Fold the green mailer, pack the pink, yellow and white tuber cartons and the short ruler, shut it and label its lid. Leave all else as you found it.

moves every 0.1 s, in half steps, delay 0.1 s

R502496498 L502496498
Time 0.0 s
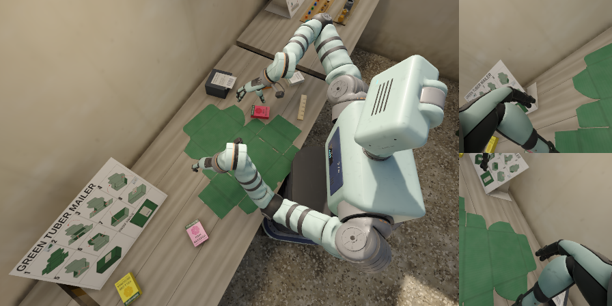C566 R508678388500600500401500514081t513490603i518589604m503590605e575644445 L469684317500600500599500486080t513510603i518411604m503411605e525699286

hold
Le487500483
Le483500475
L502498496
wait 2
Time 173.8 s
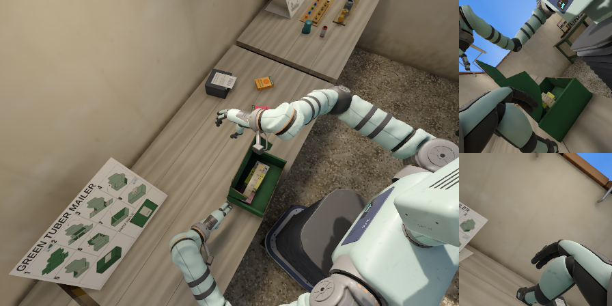C566 R485644334457590502428465560044t512511604i517567605m504568605e575646360 L483703277521594527442534426061t513498604i518424605m503424605e494691192

R499492476 L602488507477494515500e490480493
L602490529479494513500e473482525
R502496500500500502500 L600492541483494513500e467488554
L598498547485496511500e466494574
L593506553490496506500e474508587
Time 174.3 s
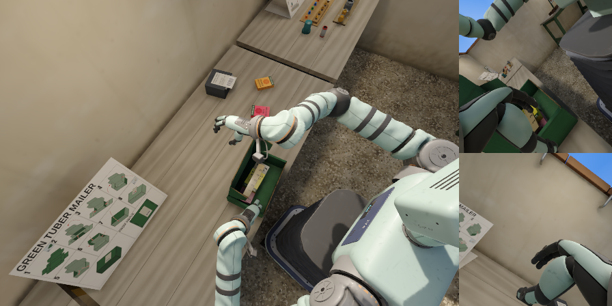C566 R484643329456590503428463558044t512511604i517567605m504568605e572645357 L509701280504600506444507417061t513498604i518423605m503424605e490686193

L587516558496498504500e489526595
L581528560498500502500e507542594
L575536560e522550585
L556554547e539558550
L533576528e552564507
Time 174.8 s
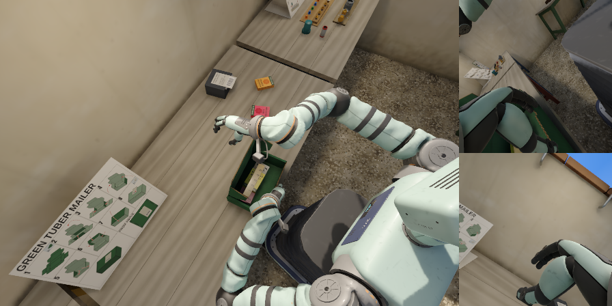C566 R484643329456590503428463558044t512511604i517567605m504568605e572645357 L531708295499600499445499416061t513498604i518423605m503424605e489693217

L511560515e540546492
R504496498 L493524510
L481504511502502500500
L475498511502504500500
L470498509500508500500
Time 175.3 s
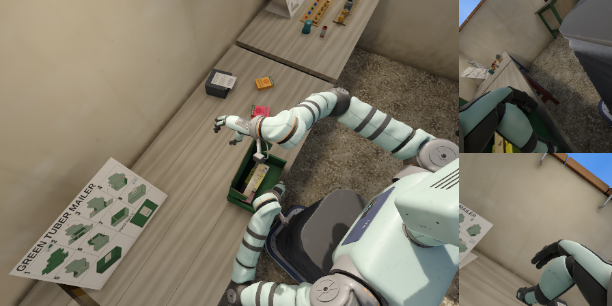C566 R484643329456590503428463558044t512511604i517567605m504568605e572645357 L532720300500600500445500417061t513498604i518423605m503424605e495702218

L467496512500510500500
L461496514500512500500
L457496514500514502500
L457498516500514502500e491490514
L459498518500514500500e495492518
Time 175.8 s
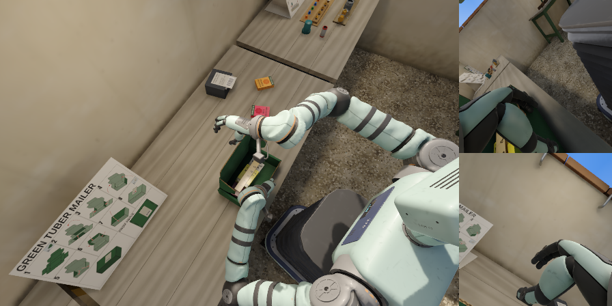C566 R484643329456590503428463558044t512511604i517567605m504568605e572645357 L521720304500600500436500423061t513498604i518423605m503424605e492698220

L467496516500512500500e493492516
L475496511500508502500
L486496507500504502500
hold
hold
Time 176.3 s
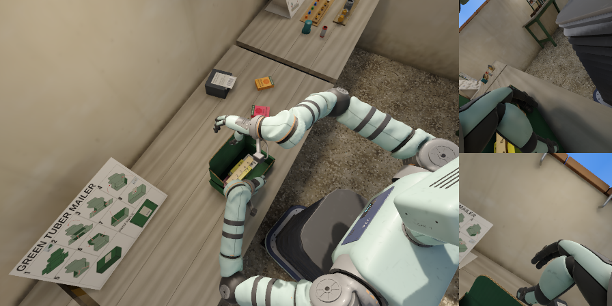C566 R484643329456590503428463558044t512511604i517567605m504568605e572645357 L512720307500600500429500429061t513498604i518423605m503424605e490696223

hold
hold
L502498500
R504498502 L502500502
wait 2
R498524506498500496500 L512490493
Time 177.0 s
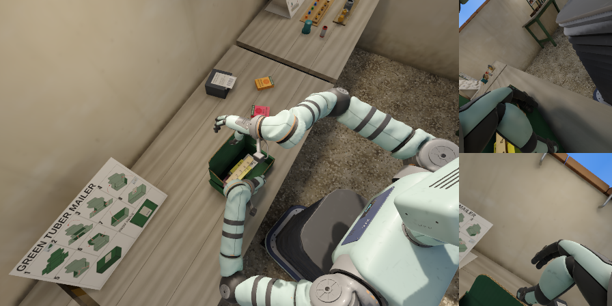C566 R484643329456590503428463558044t512511604i517567605m504568605e573645357 L512720308500600500429500429061t513498604i518423605m504424605e490696223

R495548512496500494500 L515476483
R498534510 L496450468502500498500
R502508502 L470428455506498494500
R504498498 L438438451517494483500e495482432
L414462452531492472500e520514423
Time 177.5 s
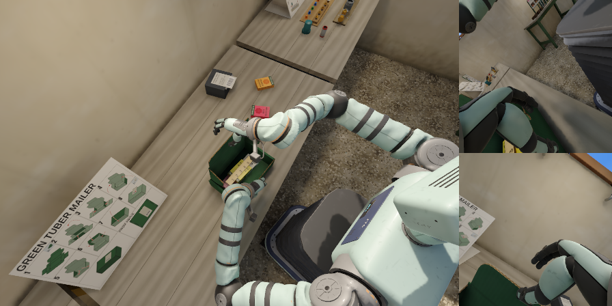C566 R483650331458591501427466559044t512511604i517567605m504568605e573649358 L511710301502600502430503429061t513498604i518423605m503424605e486690217

L400480455538490466500e535530430
L396494459540488464500
L412520470536488468500
R504498502 L435540479529490475500
L465528490517494487500
